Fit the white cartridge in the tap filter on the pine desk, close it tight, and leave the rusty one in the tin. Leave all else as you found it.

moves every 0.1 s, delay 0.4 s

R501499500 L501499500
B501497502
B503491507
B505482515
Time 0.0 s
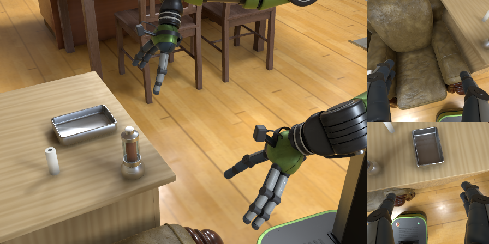C535 R474653530457590488462495592126t500425646i512574647m488574647e578600560 L526653412433571478481512597126t500575645i512426647m488426647e634602461

B508472523
B511463530
B514456535
R499501503 B516450541
L500500501 B518444545
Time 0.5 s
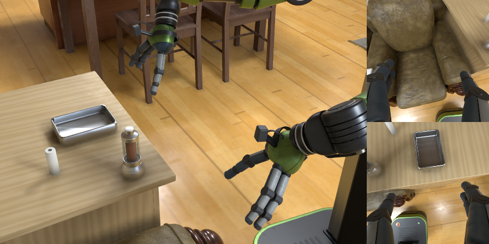C535 R470653528458590486458494591126t500425646i512574647m488574647e571600564 L526653413434571475477512597126t500575645i512426647m488426647e632602467

B519440549
B520438551
B521437552
B521437552
B520439551
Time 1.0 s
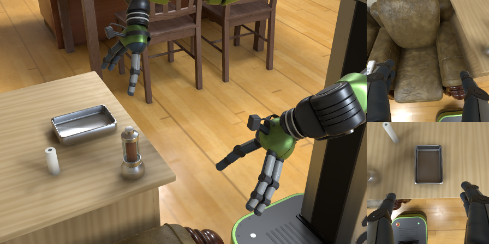C535 R451653526461590480445495583126t500425646i512574647m488574647e546600577 L524653421439571465462512592126t500575645i512426647m488426647e621602490

B519442548
B518445544
B516451540
B513458535
B510465528
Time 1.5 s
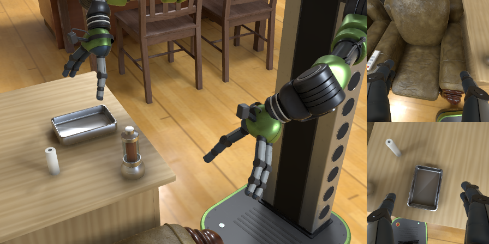C535 R429653519465590472430495571126t500425646i512574647m488574647e513600586 L521653430447571454445513583126t500575645i512426647m488426647e603602515

B508473521
B505483514
B502493507
hold
hold
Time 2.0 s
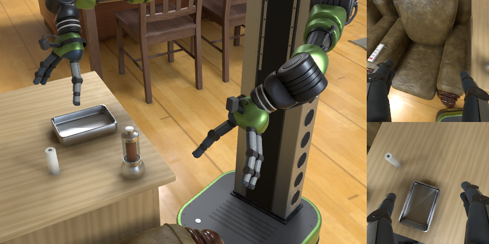C535 R415653512469590468422495562126t500425646i512574647m488574647e491600589 L518653435453571448436513575126t500575645i512426647m488426647e590602529

hold
hold
hold
R503499498500502499500t500502500i500498500m500498500 L497501505499500501500t500497500i500503500m500503500
R509498494501505498500t500511500i500489500m500489500 L495502508499501502500t500489500i500511500m500511500
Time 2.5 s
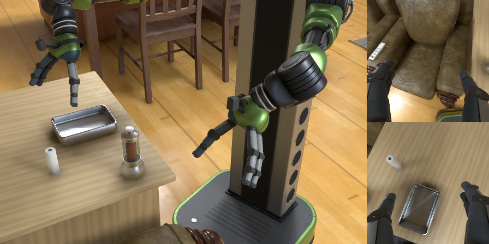C535 R416653510469590468421494561126t500425646i512574647m488574647e490600589 L519653434453571447435512575126t500575645i512426647m488426647e588602531

R519495487501509496500t500512500i500488500m500488500 L492505515498501503500t500488500i500512500m500512500
R526493480502513494500t500511499i500489499m500489499 L488508520497502505500t500489500i500511500m500511500
R533492475502517492500t500510499i500490499m500490499 L482512528496503507500t500489500i500511500m500511500
R536491471502520491500t500511500i500489500m500489500 L477514534495504509500t500489500i500511500m500511500
R539491468502521490500t500512500i500488500m500488500 L473516539494504510500t500489500i500511500m500511500
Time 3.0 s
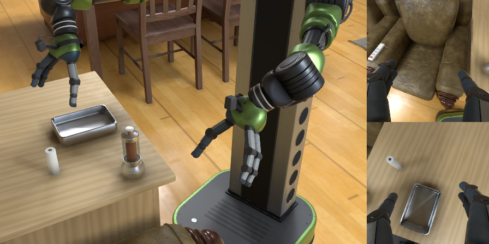C535 R417653509470590470424496564113t500434646i512564647m488564647e490601589 L517653436452570447435512575113t500566646i512436647m488436647e589601532

R540491467503522490500t500512500i500487500m500487500 L471517541494504511500t500496500i500503500m500503500
R541490467503522489500t500512500i500488500m500488500 L471518543494504511500t500484499i500512500m500512500
R541490467502522489500t500512500i500488500m500488500 L472518542494504511500t500498500i500501500m500501500
R541490467502522489500t500504500i500497500m500497500 L472518542493505511500t500486499i500511500m500511500
R541491468502522490500t500515498i500488499m500488499 L472518542493505511500t500505500i500497500m500497500
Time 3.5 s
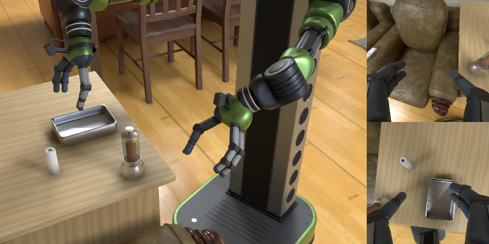C535 R431650498474595481443501582080t500451645i512548647m488548647e493601587 L507659449442560445437510577084t500551646i512450647m488450647e594601538

R541491468503522490500t500501500i500499500m500499500 L473517541494505510500
R541491468503522490500t500514498i500489499m500489499 L474516539494504509500
R539491469502521490500t500498501i500501501m500501501 L477515535495504509500
R537491470502520490500i500501500m500501500 L479513531495503508500
R533492473502518491500 L483511527496503507500
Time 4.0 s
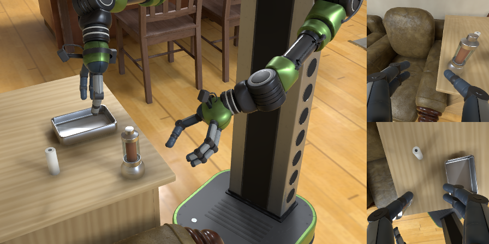C535 R447647485484598492470503595051t500466645i512534646m488534646e493600582 L495666465431546444440508580074t500546646i512454647m488454647e598600538

R529493477502516492500t500497500 L485509523497503505500
R523494483501512494500 L489508518498502504500
R518495487501510495500 L491506514498502503500
R514497491500507496500 L493504511499501503500
R511497493500505497500 L494503509499501502500
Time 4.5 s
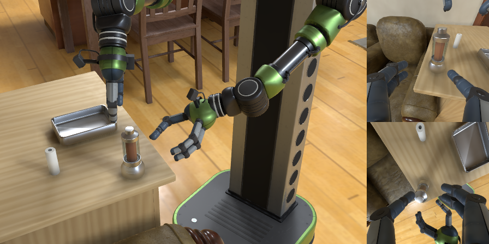C535 R461644474495600498497501600053t500465646i512535646m488535646e493598573 L487671477425535444443507582079t500549646i512452647m488452647e598601534

R507498496
R503499498500502499500
R502499500 L500500502
hold
R501499501
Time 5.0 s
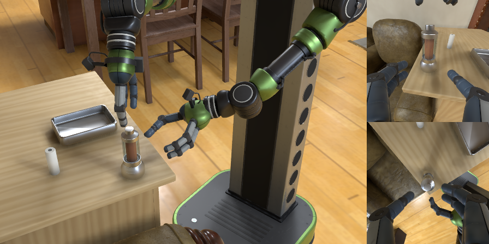C535 R467643469500600499507501600054t500464645i512535646m488535646e493597569 L484672481423531445444507582079t500549646i512452647m488452647e596601532

hold
hold
hold
L501499501
R501499502 L501499502
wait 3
L500499501
hold
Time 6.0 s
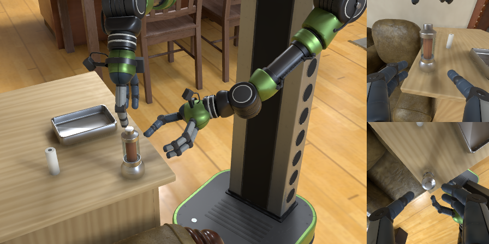C535 R467642469501600500508500600054t500464645i512535646m488535646e493597569 L484673481423531445444507582079t500549646i512452647m488452647e596601532

hold
R500505501 L497502498499500501500t500499500
R500512501500501500500t500501500 L492506495498500502500t500491500i500506500m500506500
R500522501500502500500t500504500i500497500m500497500 L483512489497500504500t500497500i500502500m500502500
R499530501t500501500i500500501m500500501 L476517484497500505500t500492500i500506500m500506500
R500534501500502500500i500499500m500499500 L472518481497500505500t500502500i500501500m500501500
R500533501 L472517481497500504500t500502500
R500526501 L474515482
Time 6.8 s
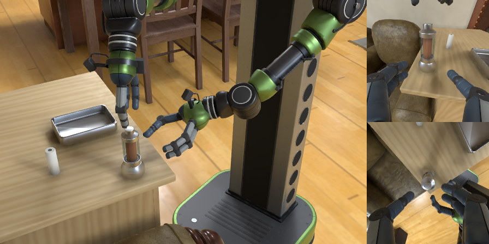C535 R467645469501600500508500600054t500464645i512535646m488535646e494597569 L482674481422530445444507582073t500545646i512454647m488454647e593601530

R501519501500501501500 L477512485t500495500i500504500m500504500
L482509488t500495500i500505500m500505500
R501505501 L487506492
L493503495500500500500t500495500i500505500m500505500
L497501498t500495500i500505500m500505500
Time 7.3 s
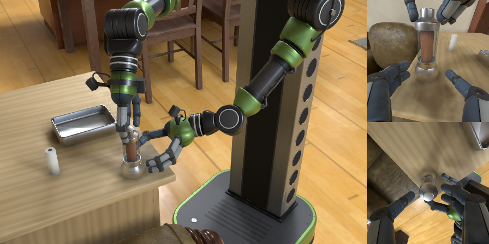C535 R467657469501600500510500599051t500465645i512534646m488534646e494597570 L472680473421523444443507582071t500545646i512456647m488456647e573600518

Lt500495500i500505500m500505500
Lt500495500i500505500m500500499
Lt500495500i500506500
Lt500500499i500506500
Lt500501500i500502500
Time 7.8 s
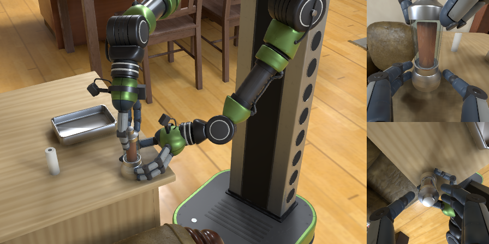C535 R467659469500600500511500599051t500465645i512534646m488534646e494597570 L468683470421523443443507582056t500537646i512464647m488463647e565598513

Lt500486497i500510498m500510499
Lt500472491i500520494m500521496
Lt500463485i500528491m500528493
Rt500504500i500496500m500496500 Lt500466486i500528491m500528493
R501499501t500507500i500493500m500493500 Lt500466486i500529490m500529492
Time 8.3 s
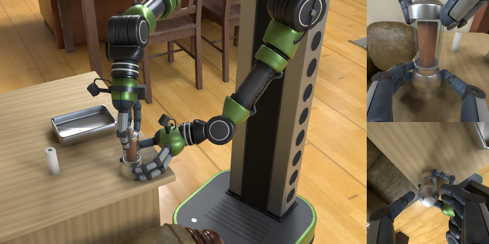C535 R467659469500600500511500599051t500465645i512534646m488534646e494597570 L467683470421523444443507582053t500535646i512468647m488462646e565598513

Rt500506499i500496499m500496499
Rt500502500i500498500m500498500
Rt500504500i500496500m500496500
R501499500
R501499500500497500500t500504500i500496500m500496500
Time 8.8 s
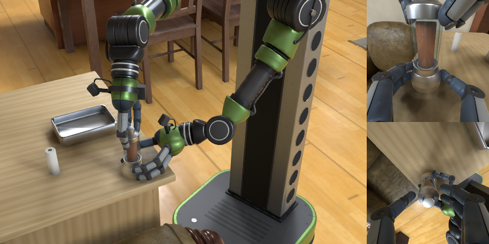C535 R467659469500600500511500599043t500469645i512530646m488530646e494597570 L467683470421523444443507582047t500531644i512469647m488464646e565598513

R501499501500481500500t500505499
R502499501500462500500t500512496i500492498m500490497
R502499501500447500500t500519493i500486496m500484496
R501499501499440500500m500485495
R501499500499437499500t500518494m500483495
